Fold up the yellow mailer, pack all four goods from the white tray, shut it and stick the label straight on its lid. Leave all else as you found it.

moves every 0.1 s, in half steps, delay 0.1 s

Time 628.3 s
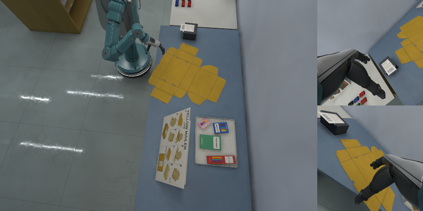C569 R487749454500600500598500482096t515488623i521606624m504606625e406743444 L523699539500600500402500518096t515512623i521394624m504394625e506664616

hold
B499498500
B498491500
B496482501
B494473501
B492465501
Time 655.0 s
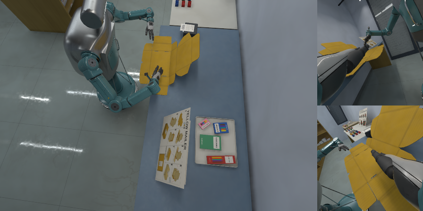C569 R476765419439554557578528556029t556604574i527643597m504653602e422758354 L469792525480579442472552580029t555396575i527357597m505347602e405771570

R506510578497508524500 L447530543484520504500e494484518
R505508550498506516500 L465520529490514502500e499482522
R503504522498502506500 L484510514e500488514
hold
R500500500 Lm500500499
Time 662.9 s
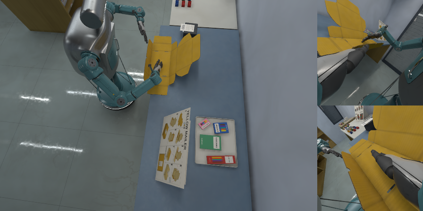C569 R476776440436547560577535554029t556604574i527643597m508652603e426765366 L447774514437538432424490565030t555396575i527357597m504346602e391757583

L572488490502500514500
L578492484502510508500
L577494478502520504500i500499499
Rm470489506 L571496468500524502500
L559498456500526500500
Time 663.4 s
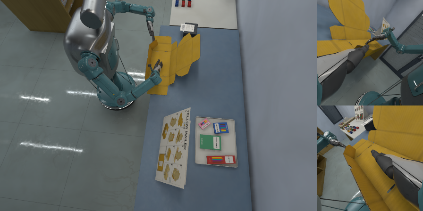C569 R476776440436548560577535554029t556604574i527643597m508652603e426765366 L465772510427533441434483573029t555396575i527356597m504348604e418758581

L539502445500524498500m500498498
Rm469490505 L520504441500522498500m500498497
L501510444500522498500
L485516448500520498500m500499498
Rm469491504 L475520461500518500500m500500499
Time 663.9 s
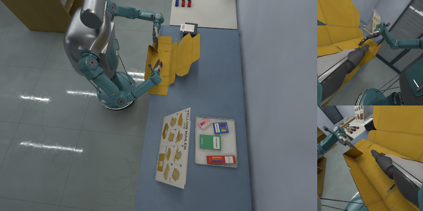C569 R476776440436547560577535554029t556604574i527643597m508653603e426765366 L469774496416534457450484585030t555396575i527356597m504346600e434764569

Rm469490505 L473518477500514500500
Rm470489506 L496502502500502500500
Rm469491503 L523488527500488500500m500498499
L533482555500478500500m500498499
Rm469491502 L530482573500474500500m500502503
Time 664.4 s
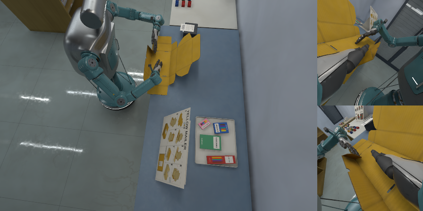C569 R476776440436547560577535554029t556604574i527643597m508653603e426765366 L469774499417534455448484584031t555396575i527356597m504343598e432763571

Rm469490503 L536486575500474500500
Rm469491503 L550492571500472500500
L562496562500472502500
Rm469490504 L567498554500472502500
Rm469491504 L579502538500474500500
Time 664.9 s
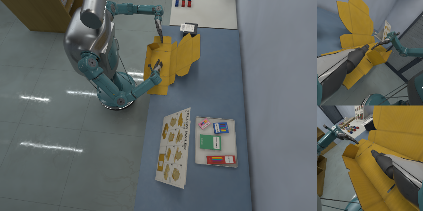C569 R476776440436547560577535554029t556604574i527643597m508653602e426765366 L483771516431534436428484568030t555396575i527356597m504347602e429758577

L589506520500474500500
L596510497502476500500
Rm469491503 L600512481502478500500
L593512464500482500500
L577512450500486500500
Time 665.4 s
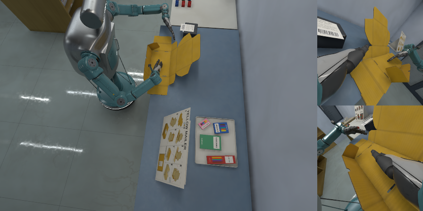C569 R476776440436547560577535554029t556604574i527643597m508653602e426765365 L507773515446533423416483552030t555396575i527356597m504347602e442758568

L533512445
L489512450502504498500
L455510477502514498500
L442506504500522500500
Rm469492503 L438494510500526502500
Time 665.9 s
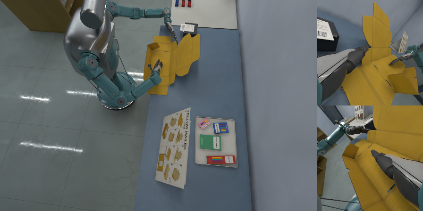C569 R476776440436547560577535554029t556604574i527643597m508653602e426765366 L504775507442534426419484557031t555396575i527355595m504347602e442761566

L444476499500526502500
L451472479500520500500i500502502
L457476459498516500500
Rm469492502 L464486441i501502502e494506498
L474496429500502500500
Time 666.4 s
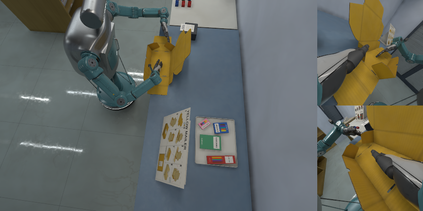C569 R476776440436547560577535554029t556604574i527643597m508653602e426765366 L491769501431534437429484569030t555396575i526356597m504347602e439761568

L488510420500492500500
L502522416500486500500
L514532428500484502500i500499499
L521530447500486502500
L510512490498496500500
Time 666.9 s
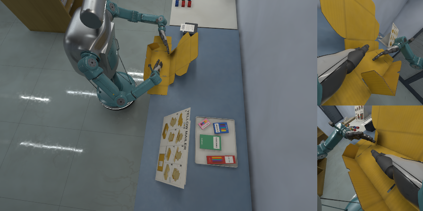C569 R476776440436547560577535554029t556604574i527643597m508653602e426765366 L491774482437534430423483561030t555396575i527357597m505347602e439766561

L495488532500508500500
L490476564500514500500
L492472580500516500500
L496476586502514500500
L498480590502510500500
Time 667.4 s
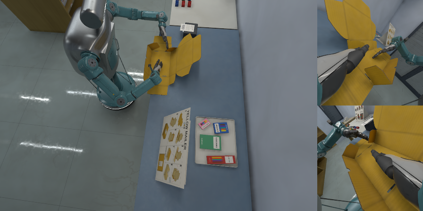C569 R476776440436547560577535554029t556604574i527643597m508653602e426765366 L489769495431534436428484568030t555396575i527356597m505347602e439763566

L492476586506508502500
L482472581508506502500
L482474567508506502500
L485482548506504502500
Rm469492502 L493490526504504502500
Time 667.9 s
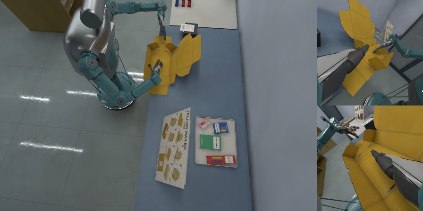C569 R476776440436547560577535554029t556604574i527643597m508653602e426765366 L485763517428537442432479571030t555396575i527356597m505347602e435753577

hold
hold
Rm469492503 L502502498500500500500
hold
hold
R502504496 L505492476504502502500
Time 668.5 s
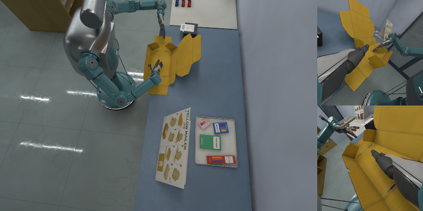C569 R476776440436547560577535554030t556604574i527643597m508653602e426765366 L484762518427538443433478571030t555396575i527356597m505347602e435753577

R506486496 L505480448508504506500
R508468494 L506470424512504508500
R504460486494502514500m476493500 L504466410514506508500
R493466460502504508500m487496500 L503472404514506508500
R484476428510508500500m501501499 L501486404514504506500
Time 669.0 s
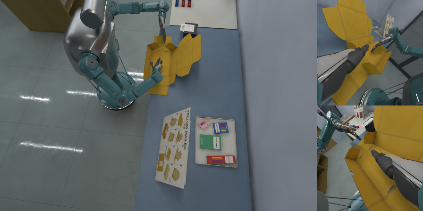C569 R476768436433544560575539554026t556604574i527643597m481647605e429761364 L485755499422539451439466571030t555396575i527356597m505347602e446753569

R478492407516508496500m517506498 L498510414514502504500
R475502403520508493500m521506498 L494534424512500502500
R480506419518506494500m518504498 L494550432510500500500
R484506432514506494500m509501499 L492552436510500498500
R494508438510506496500 L495550452
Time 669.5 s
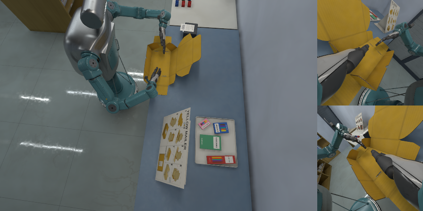C569 R471767415441539571581526553029t556604574i527643597m503653602e412762352 L484764479421543457440458568030t555396575i527356597m505347602e453756558

R502510432508508496500 L497548468504498500500
R508514420508512496500 L500544484
R514516410510514494500 L500538494
R534516417510516494500 L500534500
R556516436506518494500 L500532502
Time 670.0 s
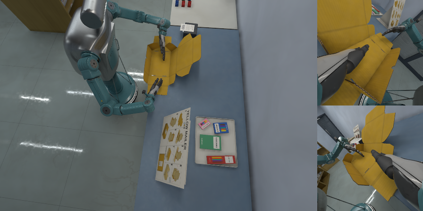C569 R474770396450535579587519546029t556604574i527643597m504653602e407761348 L484773474421543457440456567030t555396575i527356597m506347602e452760555

R581516466502520498500 L498526502
R598514489500520500500 Lm493499500
R598512513500518500500 Lm489499500
R585512532498514500500 Lm488499499
R545512547498506500500 Lm487501501
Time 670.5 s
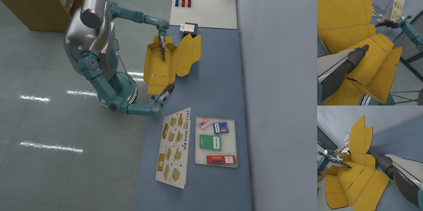C569 R498773392465534587594516531029t556604574i527643597m504653602e422759356 L484776474422545456438460567029t555396575i527356597m513347603e450761556

R501512552498496500500 Lm491499498
R463510531500486500500 L498508500506502506500m485498497
R442504508500478500500 Lm488498496
R438492504500474500500i499498502 Lm483498496
R442482518500474502500i496497505e486496482 Lm486498495
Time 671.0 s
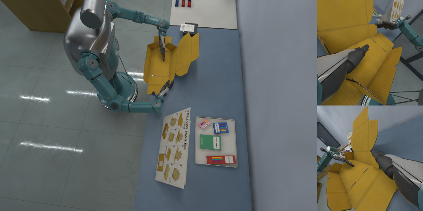C569 R491774398458535584591515540032t556604574i531649589m504653602e420761356 L484776474423545456438460568029t555396575i527356597m512348604e451761556

R451478537498476504500i495495507e490498490 Lm485498495
R465474551500482502500i498496505e494504500 Lm484499495
R478484567i499495506 Lm483499496
R490494576500498502500i500496505 Lm480497494
R506510580500508502500i501496504 Lm482499499
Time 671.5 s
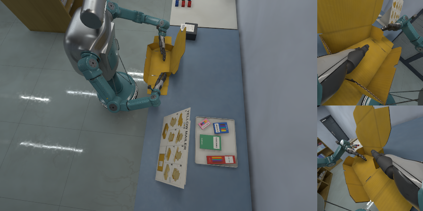C569 R481769412446535577584516551029t556604574i525642599m504654601e417764356 L483776474422546456438461568030t555396575i527356597m509347599e450761555

R518522580500514500500i502500499m501499502 Lm481500500
R530532567500516500500i501502497 Lm480500500
R529530547502512500500i501503497m500500501 Lm480501499
R508508504502502500500 Lm479499497
R483482458500490500500 Lm478500497
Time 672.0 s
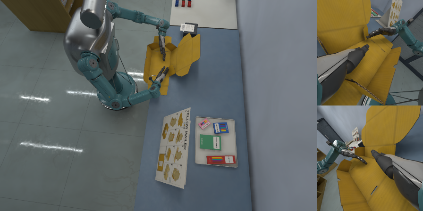C569 R485774426453534582589516544029t556604574i527643597m505653603e417768362 L484775474423546456438462569030t555396575i527356597m508347601e451761555

R472470423498484500500m499497503 L500514502m478499497
R471472405500484500500m500500499 Lm478500497
R461486405500488500500m500501498 Lm478500498
R446500411500492502500 Lm478501498
R428510420500496502500 Lm477501498
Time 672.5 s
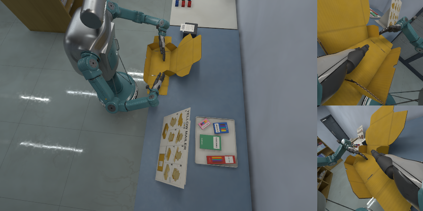C569 R475769404445535576583516553029t556604574i527643597m504653602e411763352 L483775474423546456438462569030t555396575i527356597m506347602e450761556

R418514428 Lm477501497
R410516440500500500500 Lm477501497
R405514455502500500500
R397512479502502498500
R392510501502504496500
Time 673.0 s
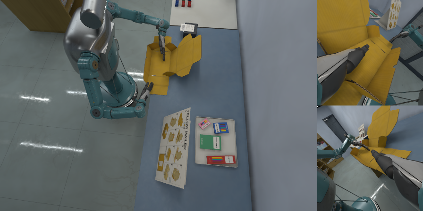C569 R453772390446535577584515552029t556604574i527643597m504653602e391760343 L484775474423546456438463569029t555396575i527356597m505347603e450761555

R392510519502506496500
R405510531504506496500 Lm477501496
R449510555500506494500
R500506574498504496500
R543498553498504504500 Lm477502498
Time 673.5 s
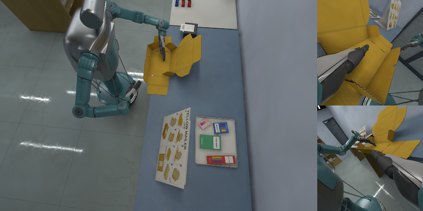C569 R432775399453538580588510547029t556604574i527643597m504653602e363757344 L483775474423546456438463569030t555396575i527356597m504347601e450761555

R571492518500502510500
R584488500500494510500 Lm477502499
R588490500500484508500
R584492510500478504500 Lm477501497
R577494526500474502500
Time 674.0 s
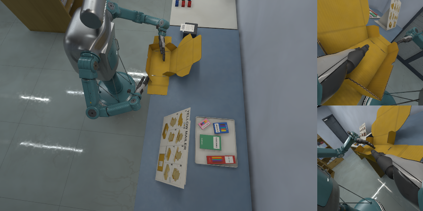C569 R452772404443534575582516555029t556604574i527643597m504652603e390762345 L483775474423546456438463569030t555396575i527356597m504347603e450761555

R559498542498474500500m500502498 Lm477500496
R541504553498476498500
R520512558500478498500m500502498
R501518556500478500500 Lm478502497
R485520546500480500500m500501499
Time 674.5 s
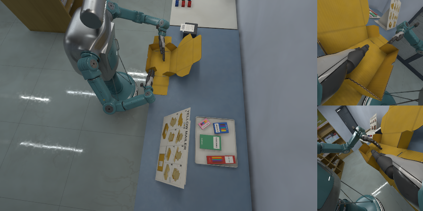C569 R460773416429534561569516571030t556604574i527643597m504654601e408765353 L483775474423546456438463570030t555396575i527356597m504347603e450761555

R479520531500484500500 Lm478501496
R494506502500498500500
R513488474500512500500m500499501 Lm478501497
R519480443500520500500
R512480426500522500500 Lm478502498
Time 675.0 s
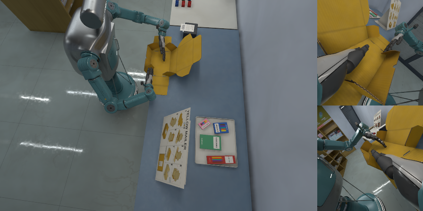C569 R459773415429535561568516571030t556604574i527643597m505654601e409766353 L483775474423546456438463570030t555396575i527356597m504347602e450761555

R496484414500522500500m500499501
R482486408502518500500 Lm478501497
R472486407504514500500
R470486407504512500500
R468486407506514502500 Lm478501498
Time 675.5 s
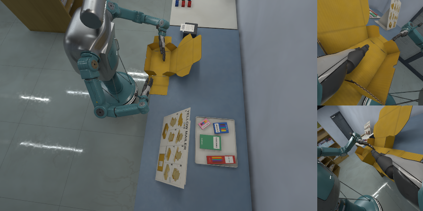C569 R455769391440534573579514559029t556604574i527643597m505653602e394759343 L483775474423546456438463569030t555396575i527356597m504347602e450761555

R464486409506514502500
R462488413506516502500
R462488417508516502500
R466488429506514502500 Lm477500496
R477490445504512502500
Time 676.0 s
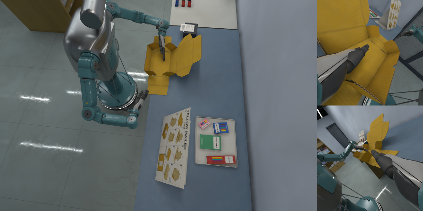C569 R446765371451529582587511548029t556604574i527643597m505653602e382752338 L483775474423546456438463569030t555396575i527356597m504347603e450761555

R487496470
R498500490502500502500 Lm478501497
R502502500 Lm478501496
hold
Lm478500495
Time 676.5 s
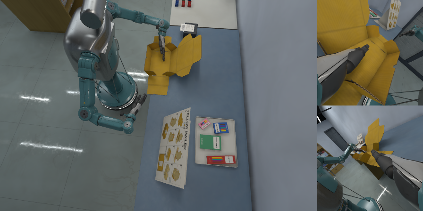C569 R443764366453527584588511545029t556604574i527643597m505653602e378750337 L483775474423546456438463570029t555396575i527356597m504347603e451761555

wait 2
R504502500
R506502500 Lm478499494
Lm478499493
Lm478499493
Lm478499492
Lm478499492
Rt503498501i500499502 Lm478498491
Rt518481511i498491510m500493506 Lm478498490
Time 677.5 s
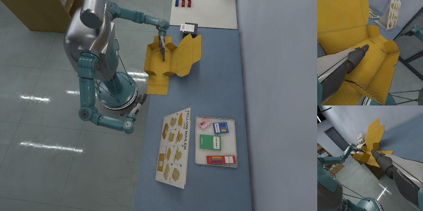C569 R444764366453527584588511545029t556604574i527643597m505653602e378750337 L483775474423546456439463570030t555396575i527356597m504347603e451761555

Rt521453530i496477520m500483515 Lm478497488
R502502500t500425543i495468523m500468519 Lm478497487
Rt457410540i497477515m500466516 Lm478500491
Rt445428522i498483508m499475509 Lm478498492
Rt458457504m500484503
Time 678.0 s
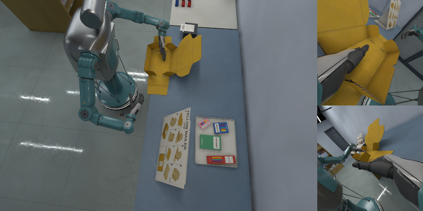C569 R444764366453527584588511545071t563532619i522614621m505622622e378750337 L483775474422546457439463570030t555396575i527356597m504346597e450761555

Rt482480497m500492501 Lm478498495
Rt492492498
Rt493497499 Lm478499496
Lm478499496
R506510504500508500500t496505501i500489501m500494500 Lm478499497
